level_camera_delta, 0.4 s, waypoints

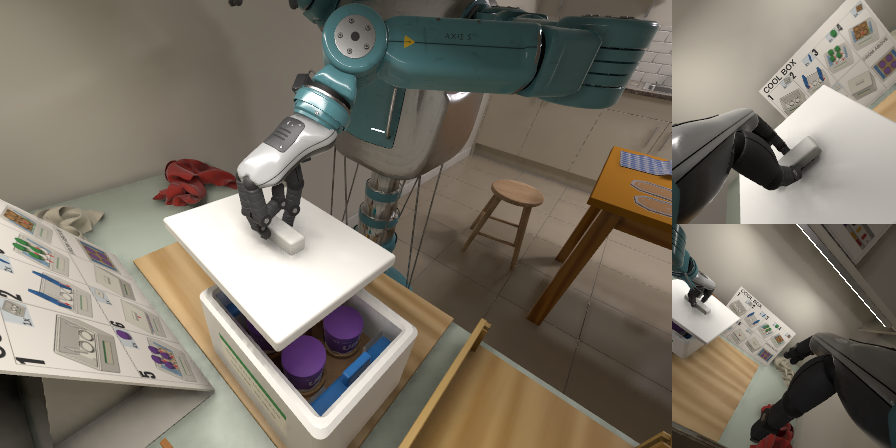R -125 6 682, 0 100 0, -75 0 -66, 96, tips 15 -12 123, 21 106 124, 4 106 125. L -62 237 315, 0 100 0, 69 0 72, 11, tips 15 -26 125, 16 -59 126, 7 -45 62. Camera 501, 4 59 81, 100 -8 0

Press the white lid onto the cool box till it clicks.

R500500500500500500500 L545538458500500500489t501485496i502514495m500500500
